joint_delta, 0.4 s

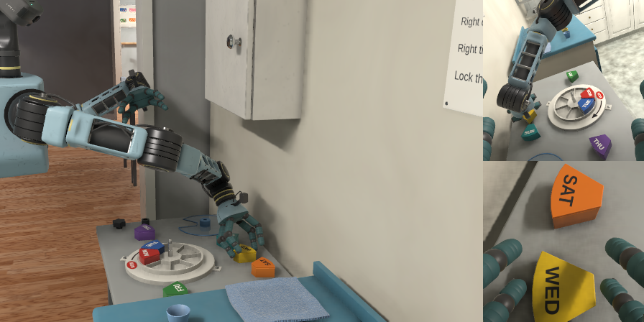R joints 76 31 -105 67 -127 90 40, 563 -346 891, 8 -65 -75, -99 -13 0, 63, tips 19 -39 131, 19 40 131, -19 39 131, -19 -40 131. L joints 48 37 -26 92 127 -90 12, 450 89 1209, -29 -93 -22, -88 35 -32, 112, tips 19 66 131, 19 -66 131, -19 -66 131, -19 66 131. Torso joints 770. Base. Camera -174 -1473 1490, 52 82 -26, 85 -53 3

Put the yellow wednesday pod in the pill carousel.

R500500500500500500500486t500507500i500492500m500493500r500507500 B500500500
